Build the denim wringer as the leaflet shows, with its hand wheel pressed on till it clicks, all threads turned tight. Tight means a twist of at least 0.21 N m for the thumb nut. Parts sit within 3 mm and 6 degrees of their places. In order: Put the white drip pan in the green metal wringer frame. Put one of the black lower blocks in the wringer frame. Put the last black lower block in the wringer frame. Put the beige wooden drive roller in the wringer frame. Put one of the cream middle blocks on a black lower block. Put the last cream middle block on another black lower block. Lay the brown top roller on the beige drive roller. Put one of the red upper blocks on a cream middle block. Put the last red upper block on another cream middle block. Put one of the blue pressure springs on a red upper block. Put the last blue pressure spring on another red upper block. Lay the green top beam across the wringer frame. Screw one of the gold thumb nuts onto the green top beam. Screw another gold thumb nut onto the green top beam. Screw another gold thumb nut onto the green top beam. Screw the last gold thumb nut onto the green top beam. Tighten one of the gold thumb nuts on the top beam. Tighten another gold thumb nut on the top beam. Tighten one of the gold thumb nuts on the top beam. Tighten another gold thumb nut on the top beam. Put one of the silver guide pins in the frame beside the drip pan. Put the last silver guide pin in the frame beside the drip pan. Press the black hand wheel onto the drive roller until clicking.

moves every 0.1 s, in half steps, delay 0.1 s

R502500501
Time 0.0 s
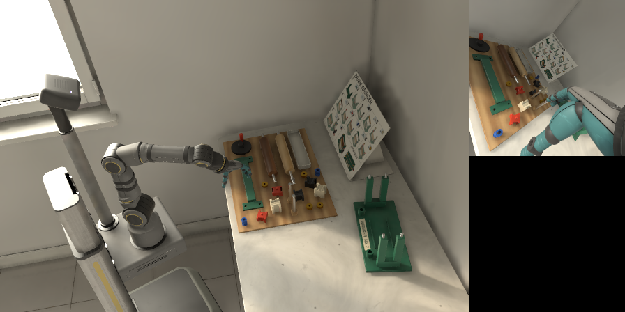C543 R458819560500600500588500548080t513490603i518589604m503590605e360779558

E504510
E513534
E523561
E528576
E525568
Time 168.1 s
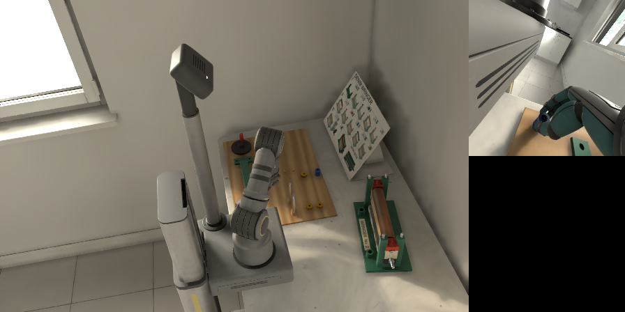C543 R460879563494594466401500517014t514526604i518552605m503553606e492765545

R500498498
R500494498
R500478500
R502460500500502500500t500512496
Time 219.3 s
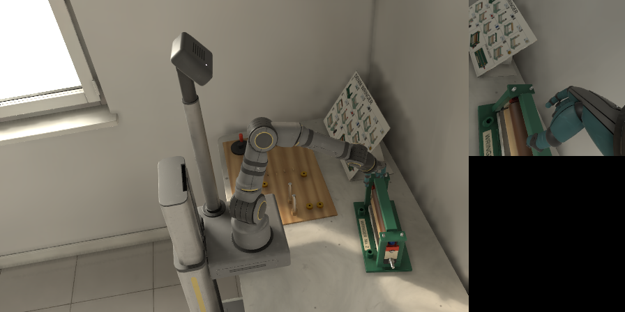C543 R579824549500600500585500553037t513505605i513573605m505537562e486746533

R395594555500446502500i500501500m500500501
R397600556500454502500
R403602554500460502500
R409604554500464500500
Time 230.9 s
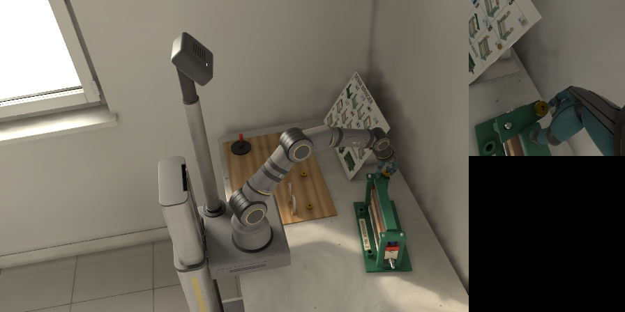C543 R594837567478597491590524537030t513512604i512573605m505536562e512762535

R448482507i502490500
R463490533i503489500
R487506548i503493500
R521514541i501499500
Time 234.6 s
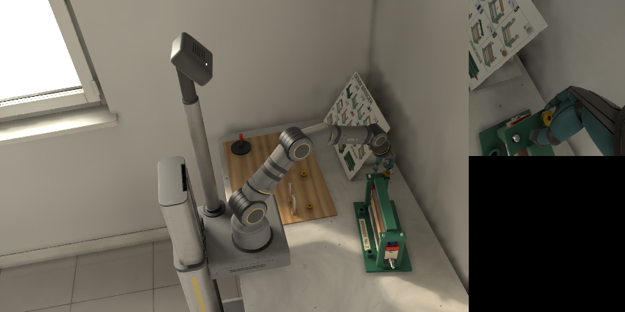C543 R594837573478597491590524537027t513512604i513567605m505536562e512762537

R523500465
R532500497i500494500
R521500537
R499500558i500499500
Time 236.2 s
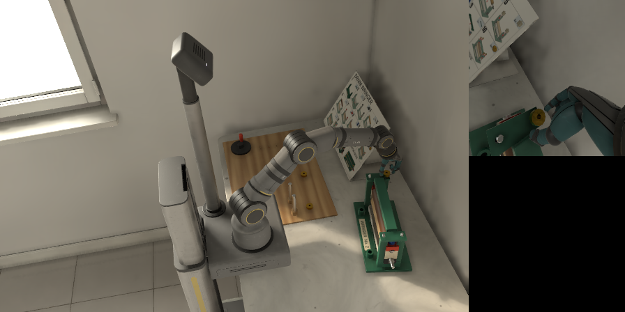C543 R598837571478597491590524537026t513512604i512566605m505536562e515766537

R474498485
R495498466
R509500454
R513500448
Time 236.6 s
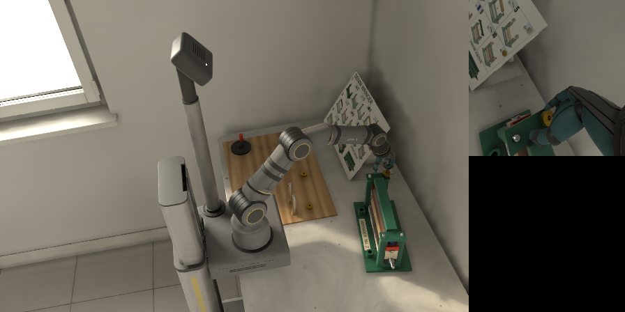C543 R594837573478597491590524537027t513512604i513567605m505536562e512762537

R525500465
R532500495i500494500
R521500537i500495500
R499500558i500499500
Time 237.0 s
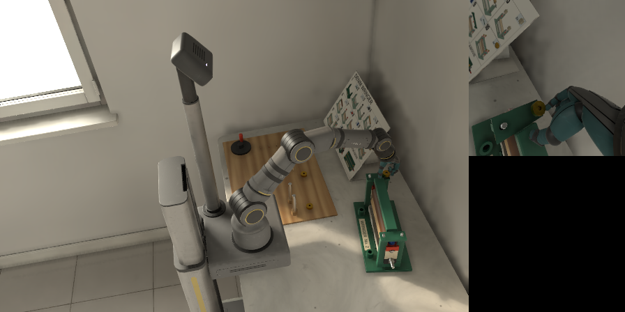C543 R597837567478597491590524537027t513512604i513567605m505536562e514763535

R471498545
R460498517i500501500
R474498485
R497498466
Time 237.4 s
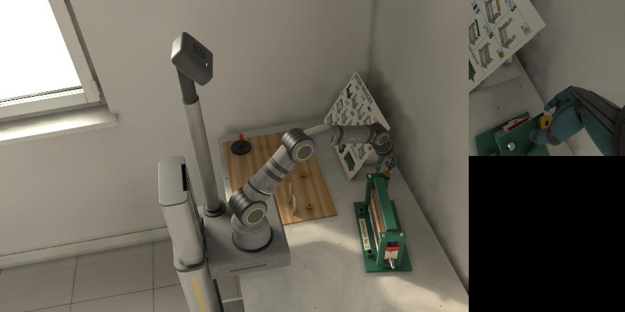C543 R595837574478597491590524537026t513512604i513566605m505536562e513764538

R509500452
R511500446
R505500454i499497500
Ri499494500
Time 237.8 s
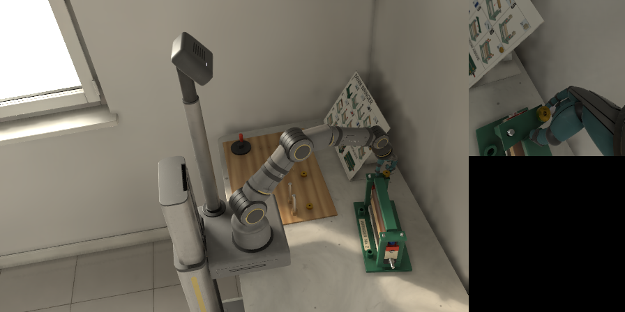C543 R595837569478597491590524537029t513512604i513572605m505536562e512762535

Ri500494500
Ri500496500
hold
hold
R520500508
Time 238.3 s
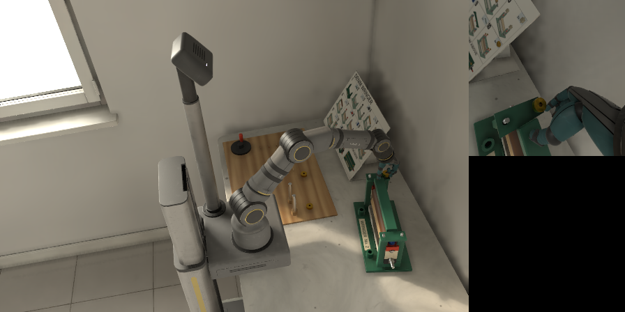C543 R595837566478597491590524537026t513512604i512566605m505536562e512761534

R533500523i501499500
R525500545
R501500558i500502500
R471498545500500500500
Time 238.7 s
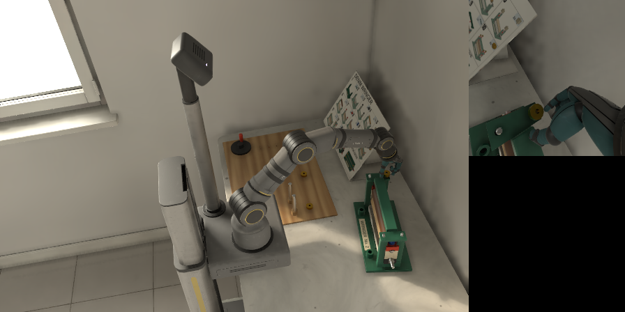C543 R598837569477597491590524537025t513512604i513564605m505536562e515765536

R460498517
R474498485
R495498466
R509500452
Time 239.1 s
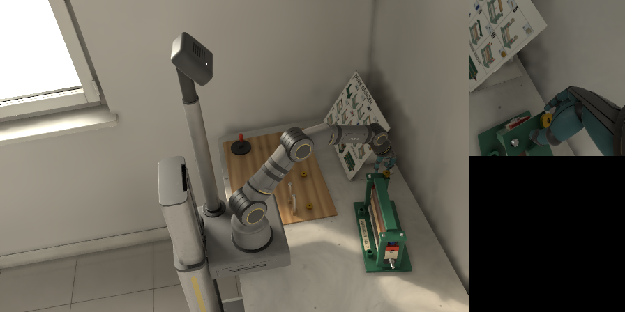C543 R594837574478597491590524537026t513512604i513566605m505536562e512763538

R513500448e502496486
R523500465
R532500497i500494500
R521500535
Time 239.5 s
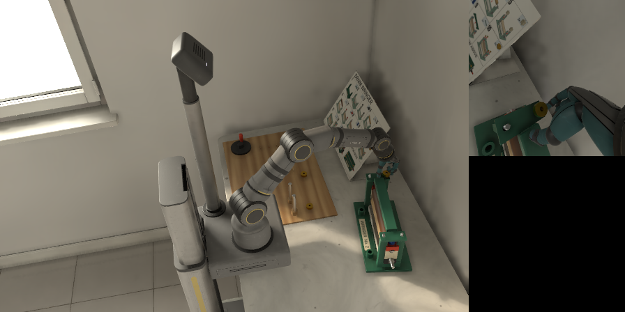C543 R596837567477597491590524537028t513512604i512569605m505536562e513762535

R499500556i500499500
R473498545
R460498519i500501500
R474498487
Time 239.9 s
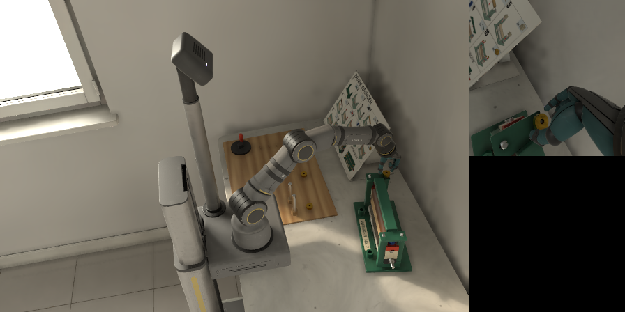C543 R597837573477597491590525537026t513512604i513566605m505536562e514766539

R495498466
R509500452
R513500448
R525500465
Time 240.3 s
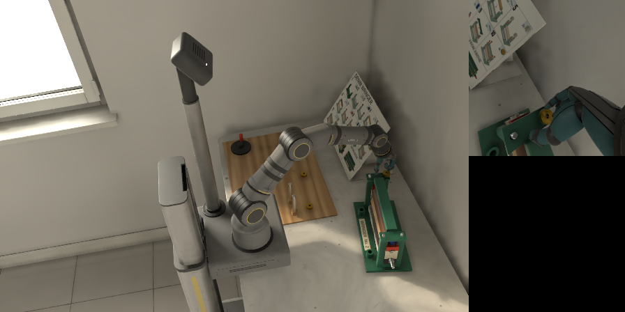C543 R594837571478597491590524537028t513512604i514570606m505536562e512762537

R532500497i499494500
R521500537
R499500556i500499500
R473498545
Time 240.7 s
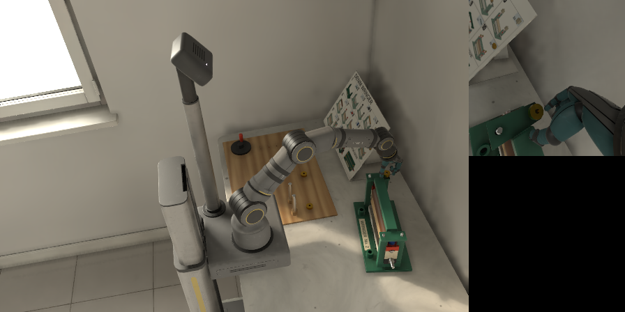C543 R598837569477597491590525537026t513512604i512566606m505536562e515765536

R460498517
R474498487
R495498466
R509500452
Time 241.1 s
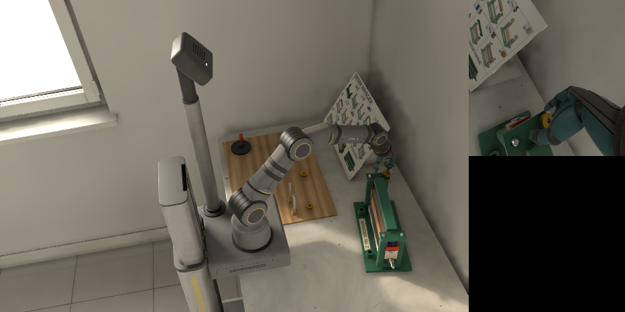C543 R594837574478597491590524537026t513512604i513566606m505536562e512763538

R513500448
R525500465
R532500495i499494500
R521500537
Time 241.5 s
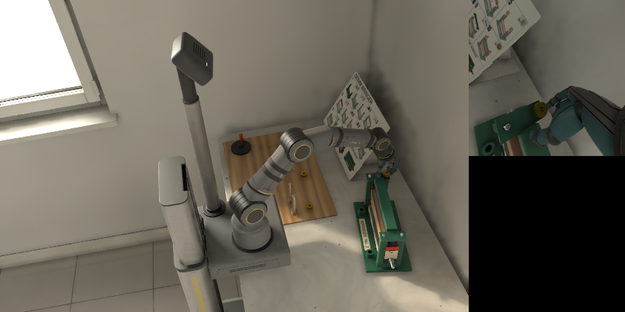C543 R596837567478597491590524537028t513512604i513569606m505536562e513762535

R499500556i500499500
R473498545
R460498517i500501500
R474498487
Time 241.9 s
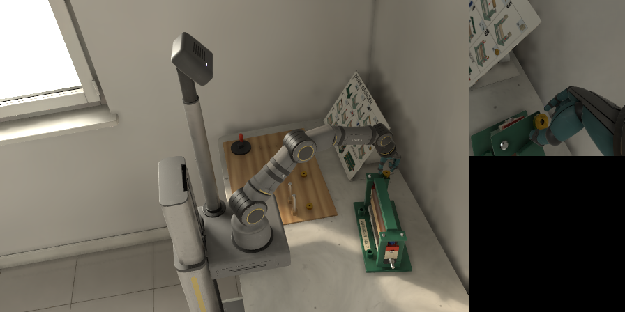C543 R597837574477597491590525537026t513512604i513566606m505536562e514766538

R495498466
R509500452
R513498448500500498500
R517492462504500488500i499497500
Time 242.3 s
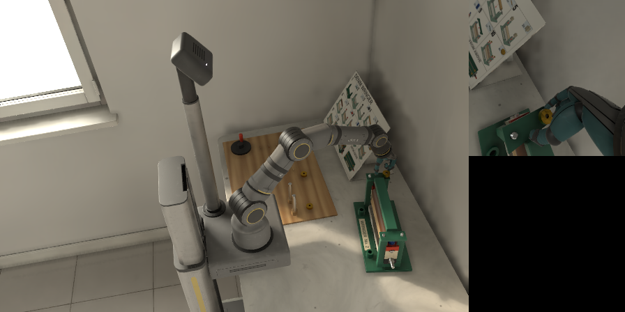C543 R594837571478597491590524537028t513512604i514570606m505536562e512762537

R520488488511500476500i499493499
R514490516515500466500i500496500
R503500528515502464500i500499500
R495502524511510472500i500501500
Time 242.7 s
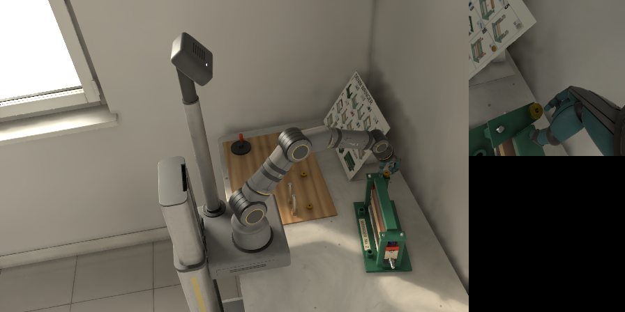C543 R597836568487599495592514538026t513512604i512566605m505536562e510760534

R496502514506518484500
hold
R500498500502510498500
hold
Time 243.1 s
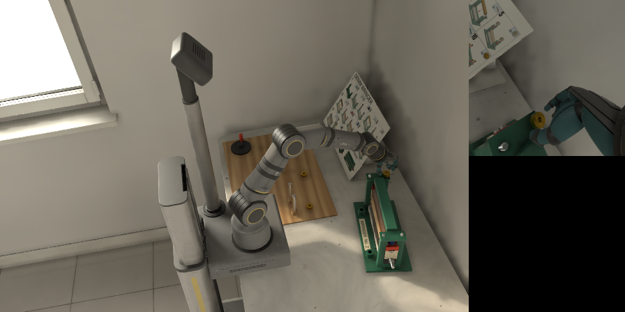C543 R597837571499600500595501532026t513512604i512566605m505536562e506757536

R500498498
hold
hold
R500506500t499505500i500495500
R500510500
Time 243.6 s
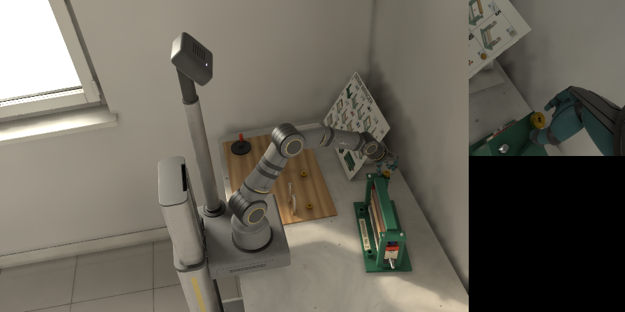C543 R597836571500600500595500530026t513512604i512566605m505536562e506757537

R500516500i500495500
R502516500t500504500i500495500
Rt500504500i500495500
Rt500504500i500495500
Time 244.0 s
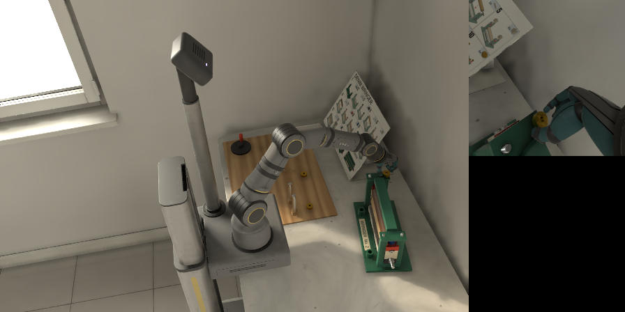C543 R597838571500600500595500530019t512517605i513561605m505536562e507758537

Rt500504500i500495500
Rt500505500i500495500
Rt501507498i501493498
Rt503523492i504477491m500500498
Rt505537482i507465481m500500497
Rt505540478i507462476
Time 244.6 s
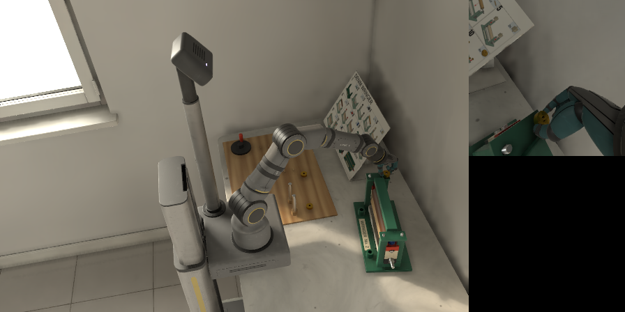C543 R598839571500600500595500530010t513523604i514555605m505536560e507758537

Rt505540478i507462476m500500497
R500498498500502500500t506540478m500500497
R500498498500512500500i508461476
R500498498500522500500m500500497
R500498498500520500500
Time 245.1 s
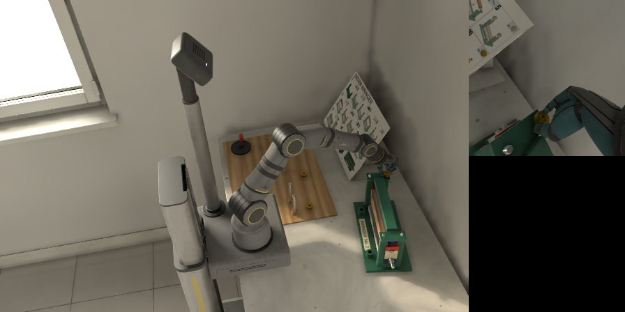C543 R597839571500600500596500527009t512524604i513555605m505536557e507758538

R500498498500514500500
Rm500500498
hold
hold
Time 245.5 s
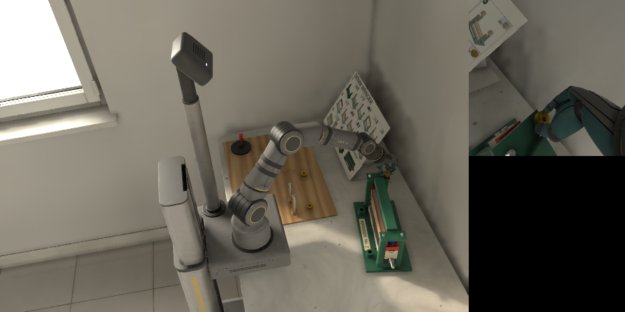C543 R597839572500600501598500520009t511524604i513555605m505536555e505759541

Rt508540477m500501499
R500500498500508500500
R500500496500522500500
R500500498500534500500
R500498498500542500500
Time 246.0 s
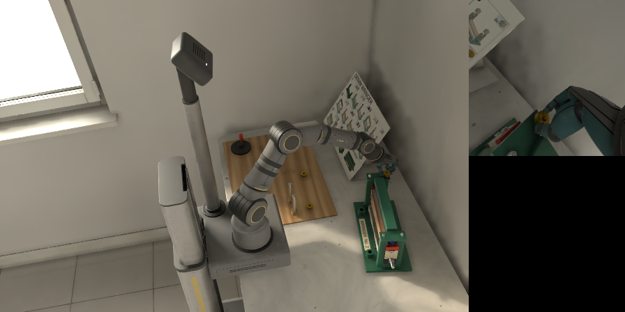C543 R597839572500600501599500514010t511524604i513555605m505537553e505759542

R500498498498546500500
R500498496498548500500
R500498496498548500500
R500498496500548500500t509539478
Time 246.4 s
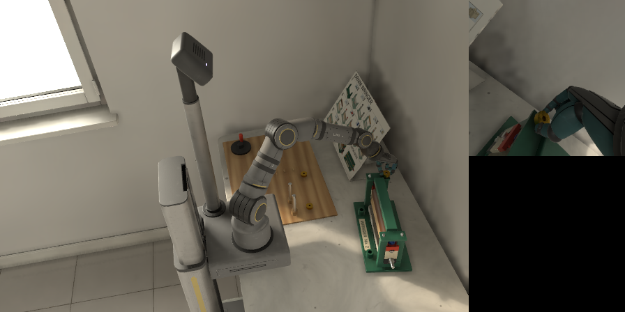C543 R597839572500600500599500489010t511524604i513555605m505537553e502762550

R500498498500546500500
R500498498500546500500
R500498498500546500500
R500498498500548500500
